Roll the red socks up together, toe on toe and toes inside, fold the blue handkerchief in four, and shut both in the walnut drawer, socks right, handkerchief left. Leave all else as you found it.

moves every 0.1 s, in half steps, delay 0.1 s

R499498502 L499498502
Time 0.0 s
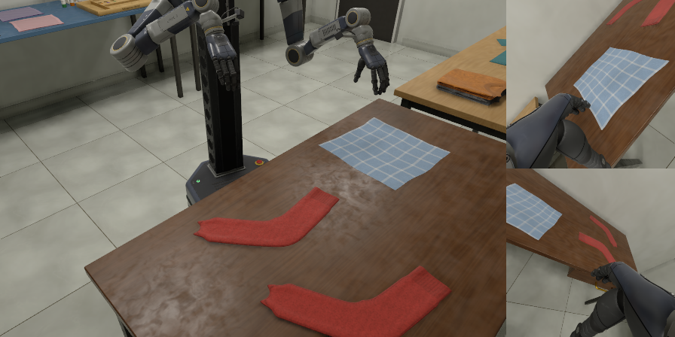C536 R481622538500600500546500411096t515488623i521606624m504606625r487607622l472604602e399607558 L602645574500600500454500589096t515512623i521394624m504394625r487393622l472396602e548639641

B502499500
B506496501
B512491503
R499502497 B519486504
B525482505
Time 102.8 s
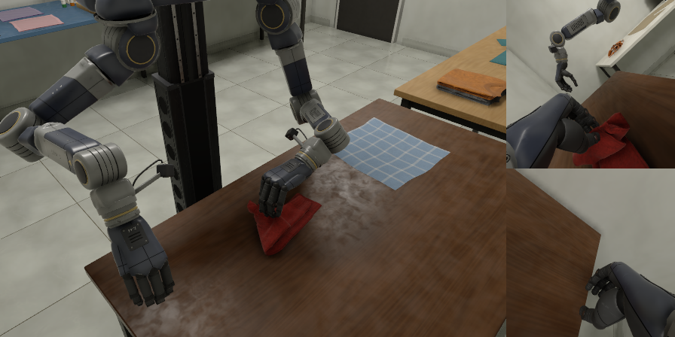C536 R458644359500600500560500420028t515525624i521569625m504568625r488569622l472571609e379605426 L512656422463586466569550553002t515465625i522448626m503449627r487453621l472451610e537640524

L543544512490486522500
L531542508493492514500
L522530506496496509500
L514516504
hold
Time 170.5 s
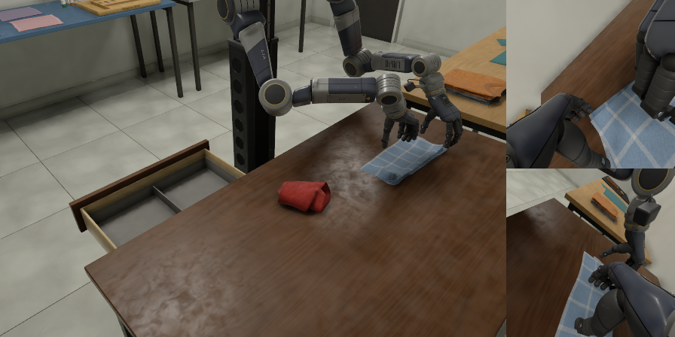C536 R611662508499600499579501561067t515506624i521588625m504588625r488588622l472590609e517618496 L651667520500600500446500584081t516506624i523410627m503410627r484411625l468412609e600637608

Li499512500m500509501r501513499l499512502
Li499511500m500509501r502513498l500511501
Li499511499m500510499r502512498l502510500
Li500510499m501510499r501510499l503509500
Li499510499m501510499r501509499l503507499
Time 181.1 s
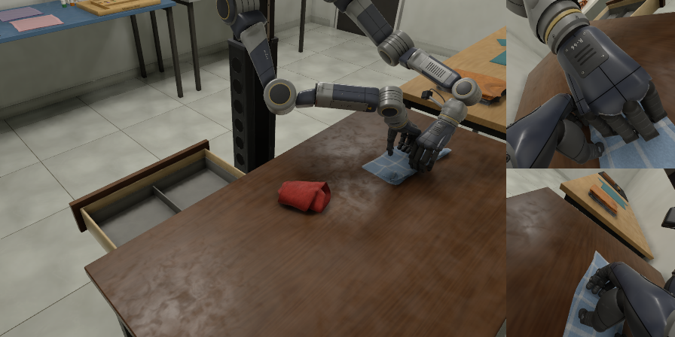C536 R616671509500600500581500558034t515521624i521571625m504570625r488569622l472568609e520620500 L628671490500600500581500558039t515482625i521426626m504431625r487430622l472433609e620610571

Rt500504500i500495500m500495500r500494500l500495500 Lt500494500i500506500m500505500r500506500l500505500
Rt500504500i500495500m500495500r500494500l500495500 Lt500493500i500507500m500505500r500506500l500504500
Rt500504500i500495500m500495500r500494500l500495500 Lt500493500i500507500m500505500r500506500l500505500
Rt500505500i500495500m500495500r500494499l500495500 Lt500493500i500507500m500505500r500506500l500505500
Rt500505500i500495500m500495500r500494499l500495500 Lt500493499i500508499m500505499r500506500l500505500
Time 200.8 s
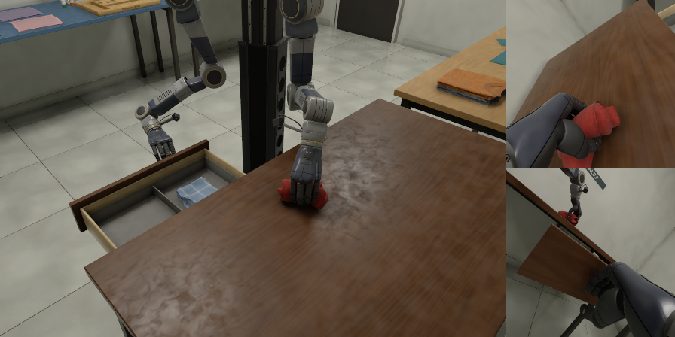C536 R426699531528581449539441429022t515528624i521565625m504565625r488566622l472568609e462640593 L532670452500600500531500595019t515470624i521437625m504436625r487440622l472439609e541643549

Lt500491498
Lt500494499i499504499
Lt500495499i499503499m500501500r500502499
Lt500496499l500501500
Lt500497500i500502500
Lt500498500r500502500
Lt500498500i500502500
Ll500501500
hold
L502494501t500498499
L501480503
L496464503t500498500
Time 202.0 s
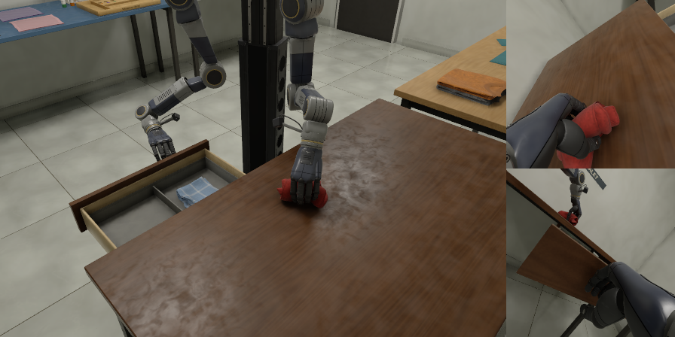C536 R426700531528581449539441429022t515528624i521565625m504565625r488566622l472568609e462640593 L532670452500600500531500595019t515472624i521438626m504437625r487442622l472441609e541643549

L482444505499502502500i500501500m500501500r500502500
L466430506499504502500
L449422509500508500500
L440420509500508500500i500502499l500501500e542488449
L447434508499508502500e538488452
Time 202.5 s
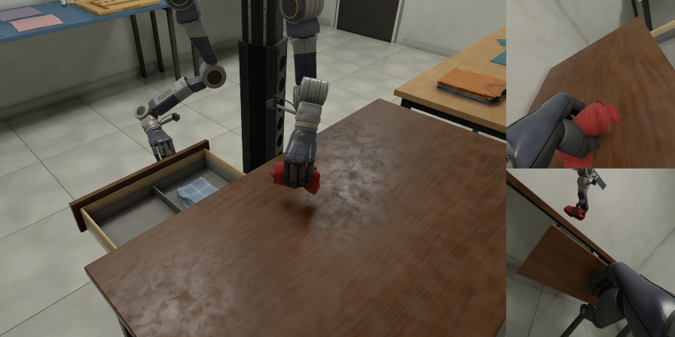C536 R426699531528581449539441429022t515528624i521565625m504565625r488566622l472568609e462640593 L523653453500600499534501594020t515473625i521437626m504437625r487443622l472441609e549641540

L463454509499506502500
L481474507
hold
L499498502
hold
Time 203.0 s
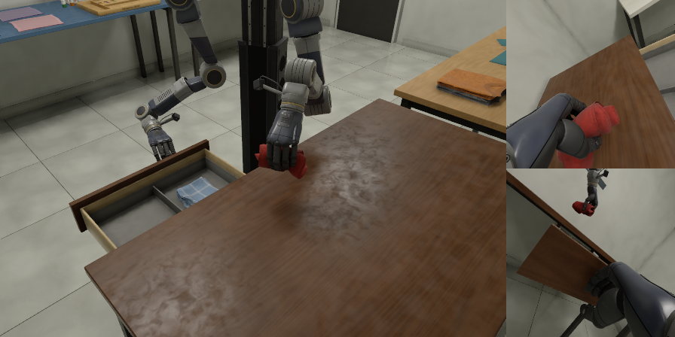C536 R426699531528581449539442429022t515528624i521565625m504565625r488566622l472568609e462640593 L516644454499600499537501593020t515473625i521438625m504437625r487443622l472442609e552640534

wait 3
L488500503500502500500
L471500506500504500500
L444500511497508501500
L422502514497512501500
L401502517497514501500
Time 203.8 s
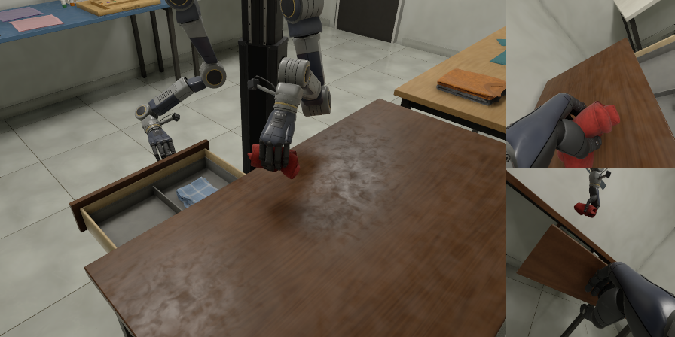C536 R426699531528581449539442429022t515528624i521565625m504565625r488566622l472568609e462640593 L510644455499600498540502592020t515473625i521438625m504437625r487443622l472442609e551640533

L387502519497516501500
L381502521496516503500e492486452
L383502522496516503500
L384504520496518503500
L382504520496518503500
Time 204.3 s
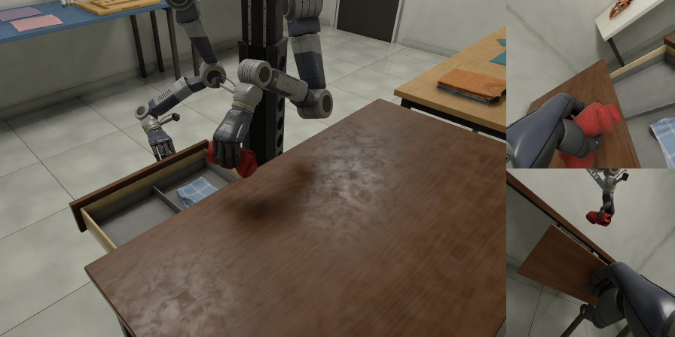C536 R426699531528581449539441429022t515528624i521565625m504565625r488566622l472568609e462640593 L480645460498600497553504585020t515472625i521438625m504437625r487443622l472442609e548637522

L385506519496516503500
L389510516496516503500
L394518514498514504500e454474452
L400524510498514504500
L409534506498512504500
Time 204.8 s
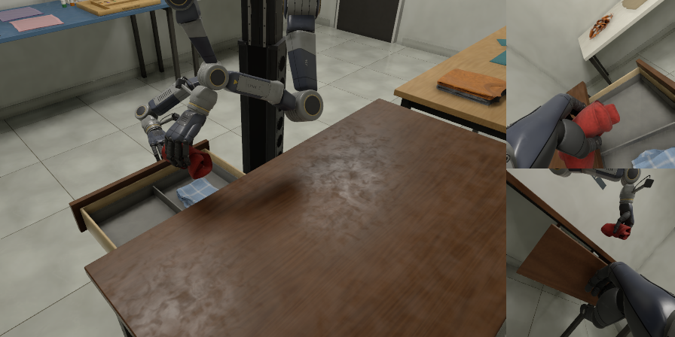C536 R426700531528581449539442429022t515528624i521565625m504565625r488566622l472568609e462640593 L449648464496600495565507575020t516472625i521438625m504437625r487443622l472442609e537631508

L419542504499510502500
L439552502497508501500
L458562500496506503500
L478574499
L493580497
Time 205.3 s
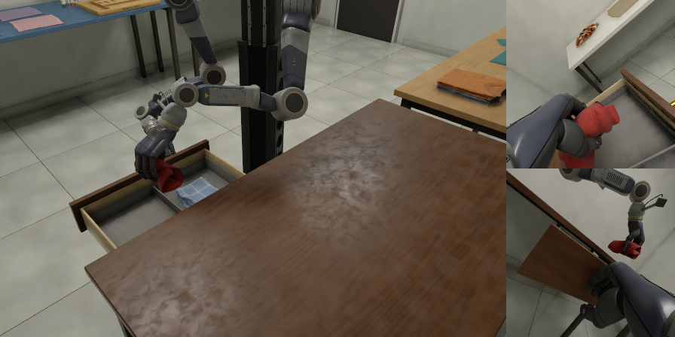C536 R426700531528581449539441429022t515528624i521565625m504565625r488566622l472568609e462640593 L428663465494600493572509569019t516472625i521438625m504437625r487443622l472442609e526628505

L498580495e498506508
L496576494
L492566489500500500500m500501500
L490558489
L487548485
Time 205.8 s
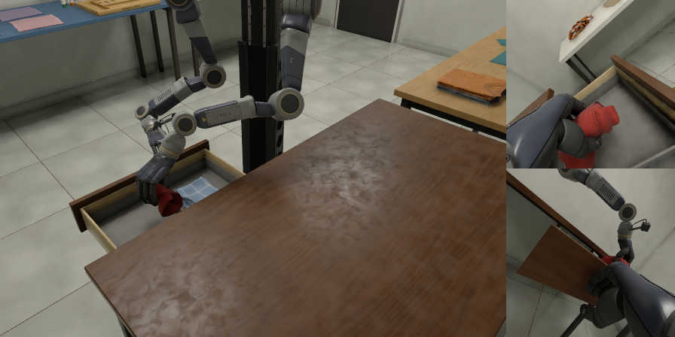C536 R426700531528581449539441429022t515528624i521565625m504565625r488566622l472568609e462640593 L426682464494600494572509569019t516472625i521438625m504438625r487443622l472442609e524629506

L484544483
L482542483
L482540483
L484536486
L488530488
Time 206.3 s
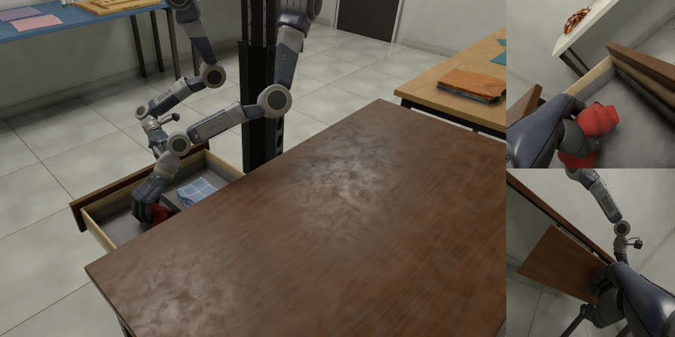C536 R426700531528581449539441429022t515528624i521565625m504565625r488566622l472568609e462640593 L421696458494600494572508569019t516472625i521438625m504438625r487443622l472442609e513625505

L493522492
L495512496
L499504497
hold
hold
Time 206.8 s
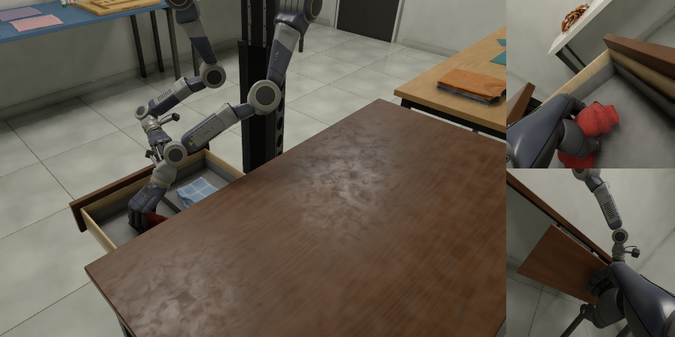C536 R426700531528581449539441429022t515528624i521565625m504565625r488566622l472568609e462640593 L419701456494600494572509569019t516472625i521438625m504438625r487443622l472442609e508623505

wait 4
L501496503
Lt499503500i500495501m500495501r500494501l499493502
L502496501t499517501i501480502m500484502r500482502l499480502
L502496501t499528500i500470501m500471501r500468501l499470499
L502492501t500527499i500474499m501477500r501468498l501470495
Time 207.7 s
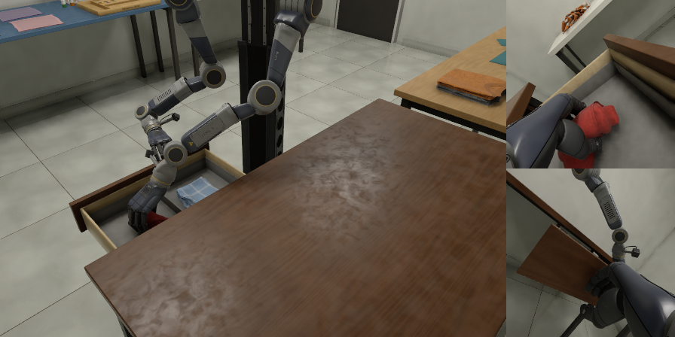C536 R426700531528581449539441429022t515528624i521565625m504565625r488566622l472568609e462640593 L419700456494600494572509569031t515477625i521431627m504432627r487437623l471434611e509623505

L501486503t500516498i500484498m501485499
L501474503m500491499r500489498l502490497
L502466501m500494499
L502458501r500498500l500498499
L501452503
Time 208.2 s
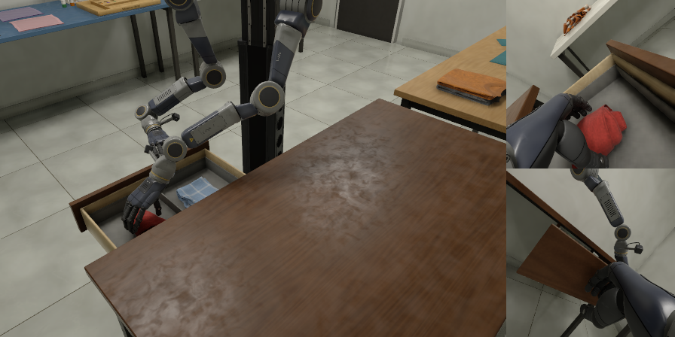C536 R426700531528581449539441429022t515528624i521565625m504565625r488566622l472568609e462640593 L419696456494600494572509569084t515503624i521404626m504404626r487403622l472403606e511623505

L505438504e522496486
L506424505
L507410508
L509402509
L509400509
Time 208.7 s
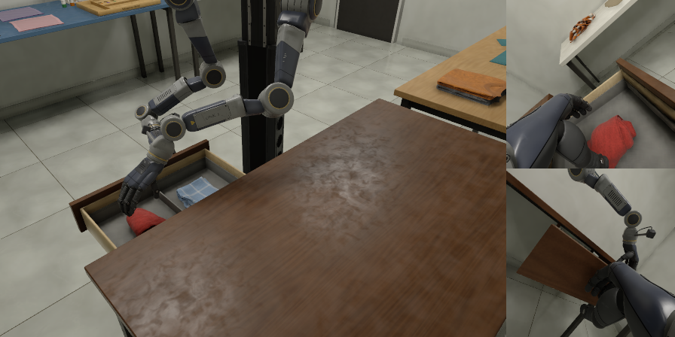C536 R426700531528581449539441429022t515528624i521565625m504565625r488566622l472568609e462640593 L420677457494600493572509569085t515503624i521404625m504403626r488403622l472402605e517623502

L507406508
L506430507e505484480
L505456504
L504478502
hold
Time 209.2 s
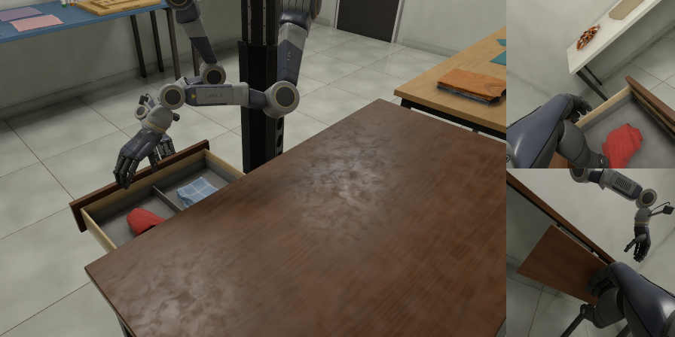C536 R426700531528581449539441429022t515528624i521565625m504565625r488566622l472568609e462640593 L421657459494600493572509569085t515503624i521404625m504403626r488403622l472402605e520621498

hold
hold
R507498494
R515498487
R525498476
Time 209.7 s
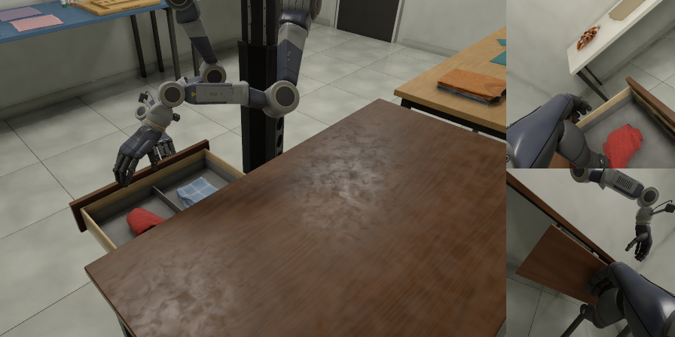C536 R427699530528581449539441429022t515528624i521565625m504565625r488566622l472568609e462640593 L421656459494600494572509569085t515503624i521404625m504403626r488403622l472402605e520620497

R536498466e519494498
R549500452
R568502437i500504501m500506502
R576502428i500506502m500508503
R580502425i500507502m500509503
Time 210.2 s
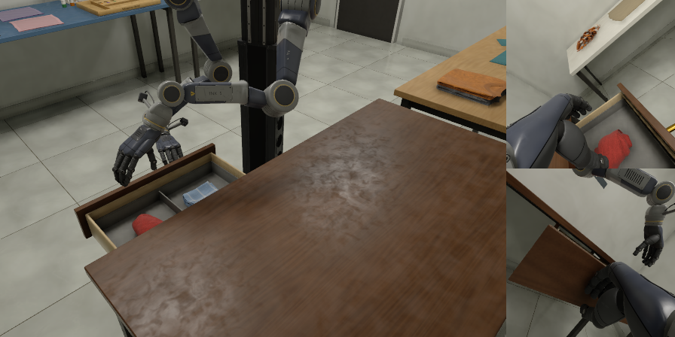C536 R437699519528581448538441429017t515528624i521561624m504559623r488566622l473568609e467638594 L421656460494600493572509569085t515503624i521404625m504403626r488403622l472402605e519620497

R580502425i500507502m500510504e514494502
R580502425i500508501m500511504
R580502425i500508501m500512504
R580502425i500508501m500512503
R579500427m500512503e490504489
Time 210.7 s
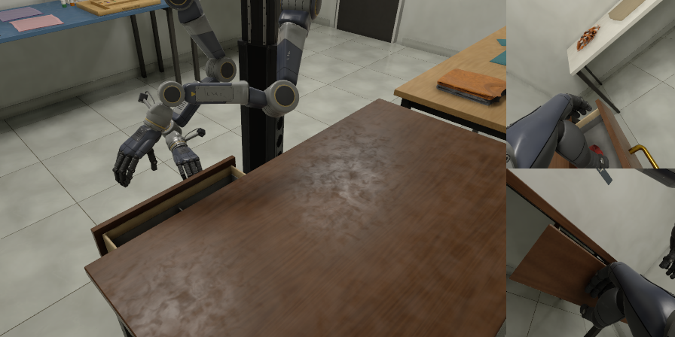C536 R456699500528581448539441429020t515528624i521564625m504562625r488566622l473568609e470637595 L421656459494600494572509569085t515503624i521404625m504403626r488403622l472402605e520620497

R578500429i500508502m500512503e492504479
R575500429m500512503e494504471
R570500436e502500463
R558498448i501506501m500511502
R546498460m500511502
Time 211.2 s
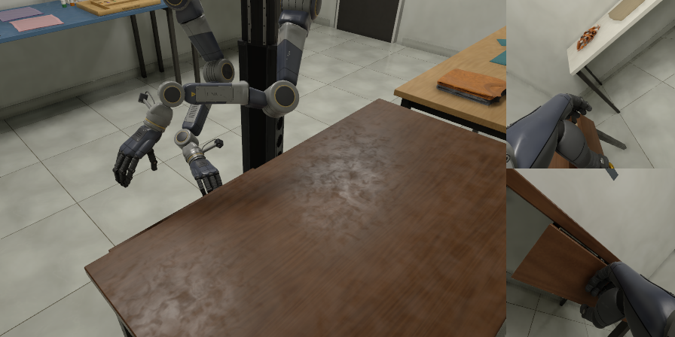C536 R474699481528581449539442429023t515528624i521566626m504565626r488566622l473568609e469637587 L421656459494600494572509569085t515503624i521404625m504403626r488403622l472402605e520620497

R537498469l498500500
R532498475
R524498482
R519498487i501504500
Rl498500501
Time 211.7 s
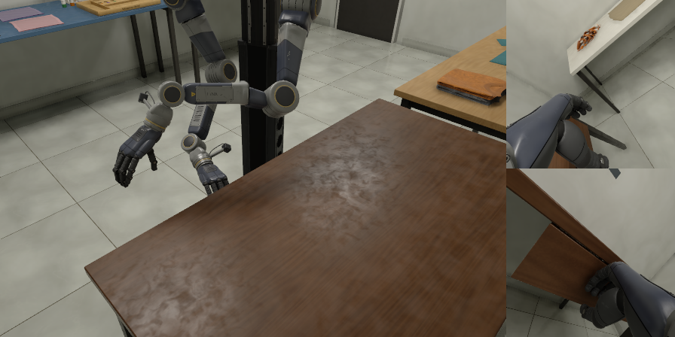C536 R478700476528581448539441429022t515528624i521566626m504565625r488566622l473568609e471636583 L421656459494600494572509569085t515503624i521404625m504403626r488403622l472402605e520620497

R514498493i501505501m500511502
Rl497501501
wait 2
R505498503t500495500i500511501m500518502r500505500l495506500
R493498514t500487500i500521500m500522501r500510500l497511500
R476498533t500482500i500526499m500529500r500516500l499520499
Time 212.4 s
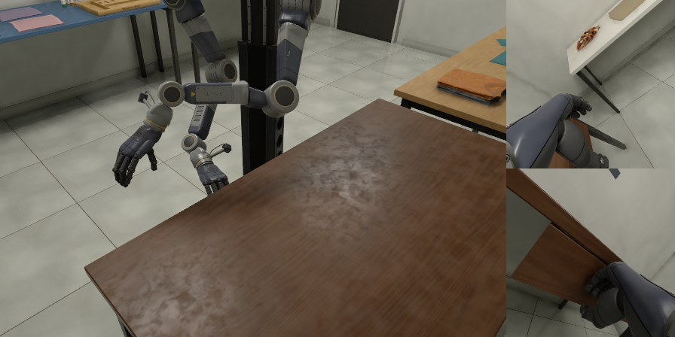C536 R478700477528581448539441429028t515526624i521569626m504569625r488568622l473570610e471636584 L421656459494600494572509569085t515503624i521404625m504403626r488403622l472402605e520620497

R457498548i500525497m500528497r500514500l499518498
R443500559i500509499m500510498l501510499
R440498562i500495501m500494500r500504499l501501500
R442498561i500490501m500488501
R447500557i500492501m500491501
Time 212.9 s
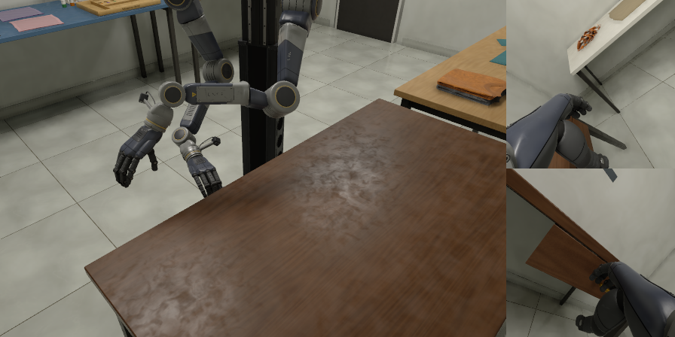C536 R467699489528581448539441429068t515510624i521592625m504594624r488584622l472589609e467638593 L422656459494600494572509569085t515503624i521404625m504403626r488403622l472402605e520620497

R461500541
R474500527
R489500515m500499500
hold
R501500503
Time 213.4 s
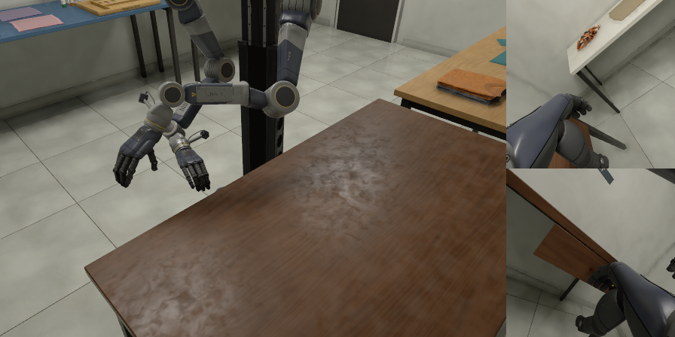C536 R458699498528581448539441429060t515509624i521584625m504585625r488585621l473587609e469637596 L422656459494600494572509569085t515503624i521404625m504403626r488403622l472402605e520620497

hold
hold
hold
hold
hold
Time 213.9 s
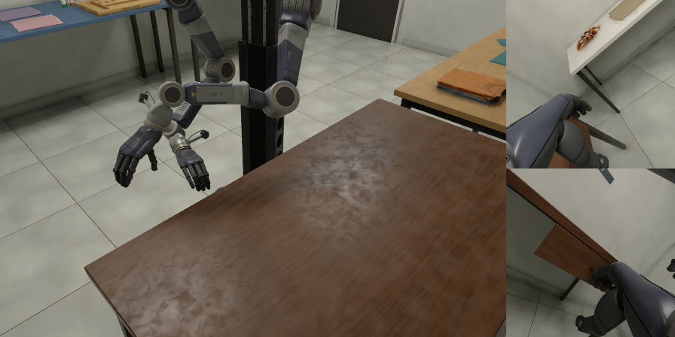C536 R458699498528581449539441429060t515509624i521584625m504584625r488585621l473587609e469637596 L422656459494600494572509569085t515503624i521404625m504403626r488403622l472402605e520620497

hold
hold
hold
hold
hold
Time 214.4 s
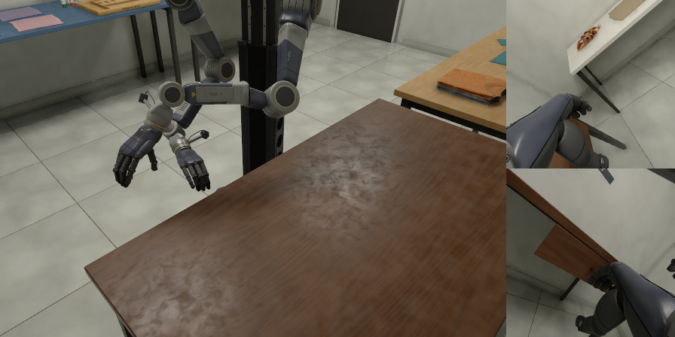C536 R458699498528581449539441429060t515509624i521584625m504584625r488585621l473587609e469637596 L422656459494600494572509569085t515503624i521404625m504403626r488403622l472402605e520620497

done
